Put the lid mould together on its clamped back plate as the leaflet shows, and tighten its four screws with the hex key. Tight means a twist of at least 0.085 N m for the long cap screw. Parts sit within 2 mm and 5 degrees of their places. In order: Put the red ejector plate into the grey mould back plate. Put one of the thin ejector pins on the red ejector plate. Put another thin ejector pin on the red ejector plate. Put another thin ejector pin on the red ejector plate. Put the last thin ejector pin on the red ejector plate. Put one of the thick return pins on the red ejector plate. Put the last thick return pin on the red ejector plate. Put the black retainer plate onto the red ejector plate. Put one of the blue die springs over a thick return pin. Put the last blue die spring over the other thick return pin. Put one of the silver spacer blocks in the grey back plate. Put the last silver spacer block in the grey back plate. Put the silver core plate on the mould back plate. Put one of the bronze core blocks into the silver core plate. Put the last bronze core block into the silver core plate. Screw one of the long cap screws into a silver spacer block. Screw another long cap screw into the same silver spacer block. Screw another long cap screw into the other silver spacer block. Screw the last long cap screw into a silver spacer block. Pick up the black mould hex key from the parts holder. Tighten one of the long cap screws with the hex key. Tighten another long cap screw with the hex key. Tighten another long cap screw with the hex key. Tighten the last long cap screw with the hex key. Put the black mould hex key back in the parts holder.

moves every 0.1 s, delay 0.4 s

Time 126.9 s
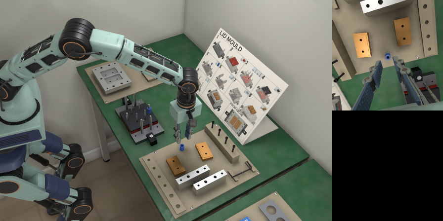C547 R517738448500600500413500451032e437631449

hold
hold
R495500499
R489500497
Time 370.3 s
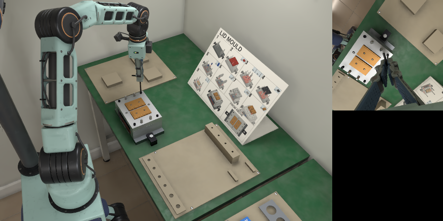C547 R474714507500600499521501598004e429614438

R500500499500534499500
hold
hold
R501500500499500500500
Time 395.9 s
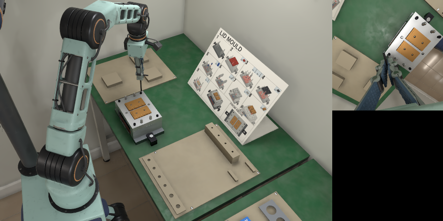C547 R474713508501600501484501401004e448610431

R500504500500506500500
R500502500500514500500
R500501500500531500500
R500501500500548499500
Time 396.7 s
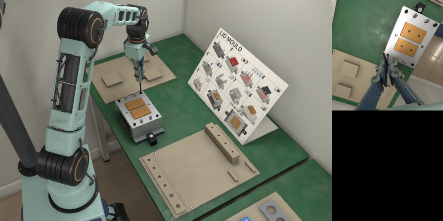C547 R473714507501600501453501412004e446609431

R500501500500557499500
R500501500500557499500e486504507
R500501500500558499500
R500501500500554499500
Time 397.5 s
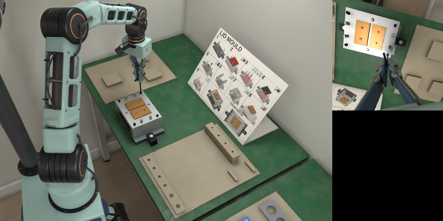C547 R473715507502600499420502560004e435611436

R500501500500519500500
R500501500500521499500
R500501500500534499500
R500501500500549500500
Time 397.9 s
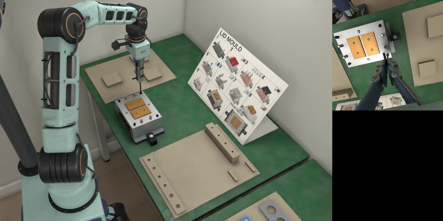C547 R473715507501600499452502588004e432612437

R500501500500556500500
R500501500500557499500e485509508
R500501500500558499500
R500501500500553499500
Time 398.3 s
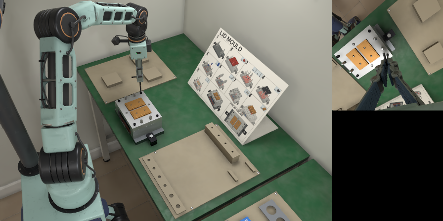C547 R473715507501600499495501600004e429614439

R500500500500532499500
R500500500500511500500
R500500500500502500500
hold
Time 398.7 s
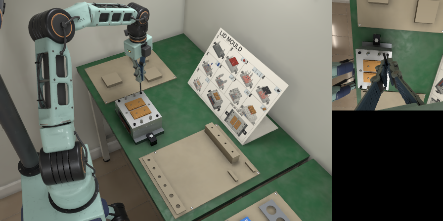C547 R474715507500600499573501569004e424617442

R500500500500501500500
R500500500500507500500
R500500500500514500500
R500500500500517500500
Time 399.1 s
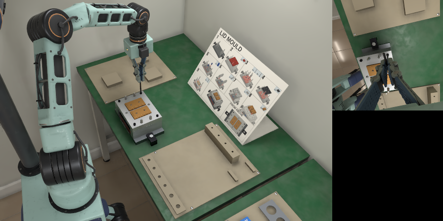C547 R473715507500600499584501554004e422618442

R500500500500518500500
R500500500500518500500
R500500500500517499500e493505504
R500500500500517499500
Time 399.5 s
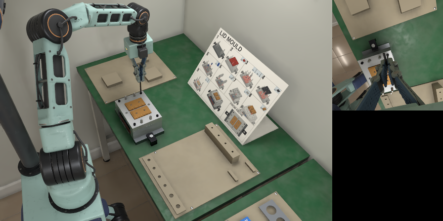C547 R474715507499600499591501541004e421618443

R500500500500517500500
R500500500500518500500
R500500500500517500500
R500500500500513500500
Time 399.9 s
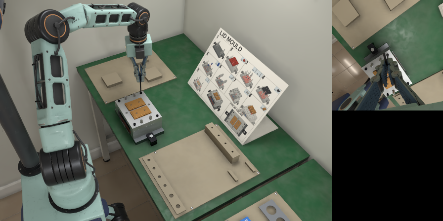C547 R473715507499600499599501516004e419620444

R500500500500509500500
R500500500500497500500
hold
hold
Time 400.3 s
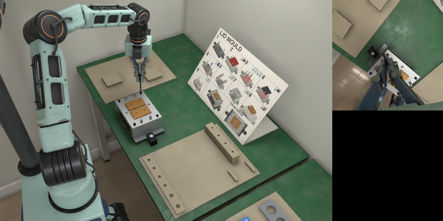C547 R474715507499600500600501490004e417621445

hold
hold
R500500500500504500500
R500500500500507500500
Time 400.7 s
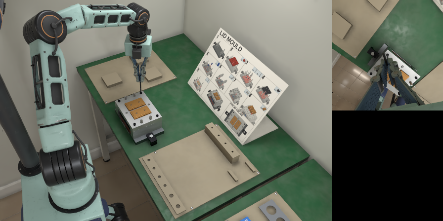C547 R474715507499600500600501491004e417621445

R500500500500508500500
R500500500500509500500
hold
R500500500500503500500
hold
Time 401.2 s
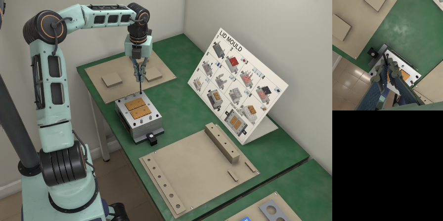C547 R474715507499600500599501486004e417621445

hold
R500500500500492501500
R500500500500484501500
R500500500500488500500
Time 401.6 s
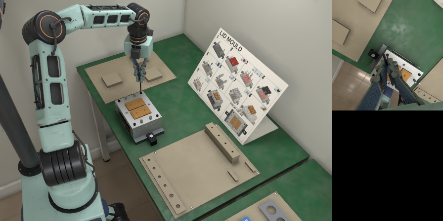C547 R474715507499600500598500479004e416622445

hold
R500500500500499500500
R500500500
hold
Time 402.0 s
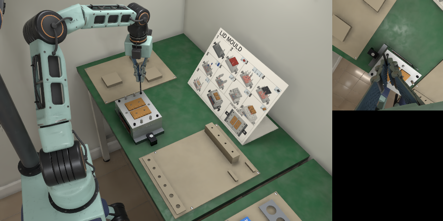C547 R474715507499600500599501490004e418621445

hold
R500497500
R500494500500499500500
R500490500500495500500
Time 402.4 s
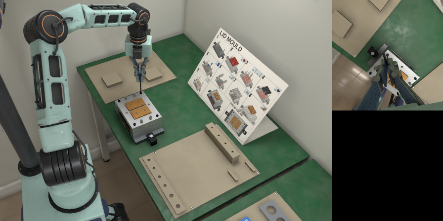C547 R474715507499600500600501494004e418621444

R500488499500489500500
R499488494500474500500
R499490489500459500500e506485485
R499494486500450501500e507484483
R498497485500446501500
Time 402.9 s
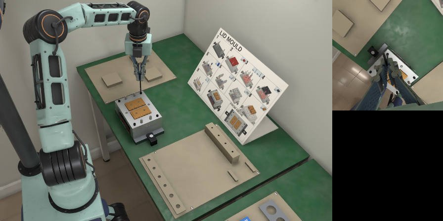C547 R474712507499600500600501497004e418620444

R498499485500445501500
R498500485500444500500
R499500485500444500500
R498500485499444501500
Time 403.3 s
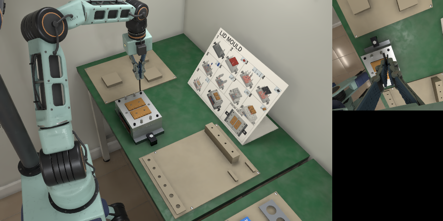C547 R473708503500600500586501551004e421614438

R498500485499444501500e509489484
R498500485500444501500e508490483
R498500485500444501500e509490483
R498500485500444501500e509491483
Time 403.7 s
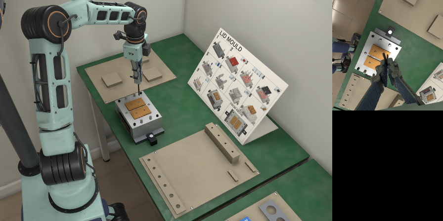C547 R472708496500600500520500598004e426607429

R498500485499445501500e508492483
R498500485499444500500e508493483
R499499485500443500500e506493483
R499499485500443501500
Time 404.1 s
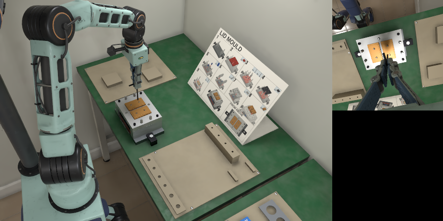C547 R472708490500600500439500579004e431602421

R498500485499444501500
R498500485499445500500
R498500485500444500500
R498500485500444501500
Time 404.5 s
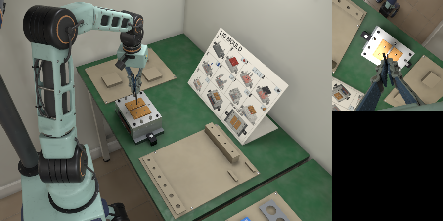C547 R471708483501600500400501507004e434599414

R498500485500443501500
R498500486500444500500
R498500485500444500500
R498501484500445500500
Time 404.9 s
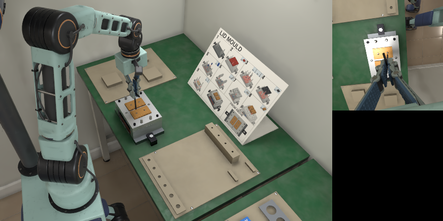C547 R470708477501600500428501431004e436596407

R498503484500450500500
R498507485500456500500
R499509491500473501500
R499508497500489501500
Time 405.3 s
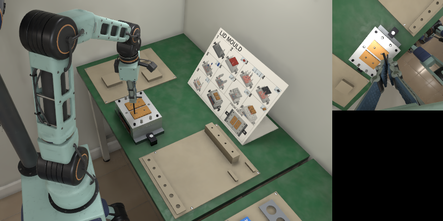C547 R470708470501600501505501400004e437594400

R500505500500496500500
hold
hold
R502500496500496500500
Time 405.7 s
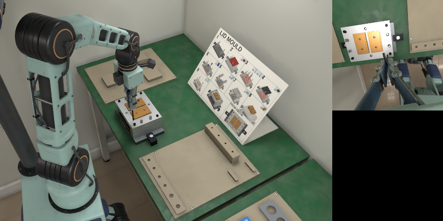C547 R469711464500600502562501421004e437594396

R503501492499492499500
R502502494499494499500
R501502499
R501504500
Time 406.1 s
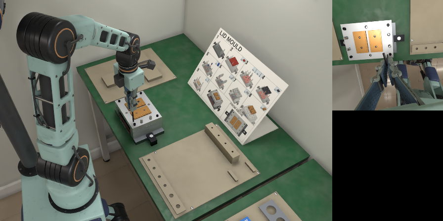C547 R469712464500600502565501424004e438594397

R500505500
R500504499500505500500
R500502500500514500500
R500502500500532500500
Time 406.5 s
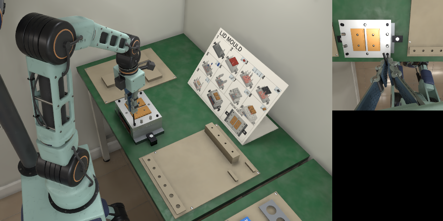C547 R470713462501600501570500429004e438593396

R499502500499549500500e496500504
R499502500499556500500
R499502500499557500500
R500502500500558500500
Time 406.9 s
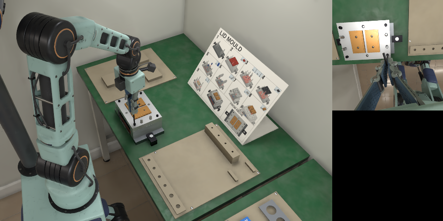C547 R470714462501600501563500423004e438594397

R500502500500559500500
R500502500499557500500
R500502500499558500500
R500502500500558500500
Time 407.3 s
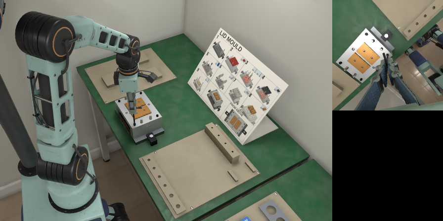C547 R470714462502600500490500400004e437594398

R500502499500558500500
R500502499500559500500e496501505
R500502499499558500500
R500502499499558500500
